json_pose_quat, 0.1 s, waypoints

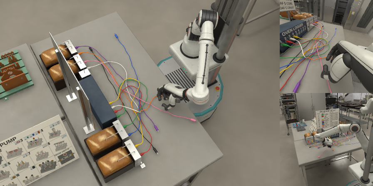R 533 310 59, 43 -4 -90, -9 -100 0, 9, tips 24 44 154, 25 89 157, 9 61 105, -14 57 94, -30 55 84. Base. Camera 1111 931 1583, -29 -42 -86, -86 51 4
{"arm": {"position": [0.533, 0.310, 0.059], "rotation": [0.012, 0.974, -0.044, 0.224], "gripper": 0.009, "thumb": [0.024, 0.044, 0.154], "index": [0.025, 0.089, 0.157], "middle": [0.009, 0.061, 0.105], "ring": [-0.014, 0.057, 0.094], "little": [-0.030, 0.055, 0.084]}, "base": [0.000, 0.000, 0.000]}

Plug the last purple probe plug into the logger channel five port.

{"arm": {"position": [0.544, 0.322, 0.058], "rotation": [-0.023, 0.969, 0.100, 0.223], "gripper": 0.010, "index": [0.025, 0.089, 0.156], "ring": [-0.014, 0.057, 0.093]}, "base": [0.000, -0.001, 0.000]}
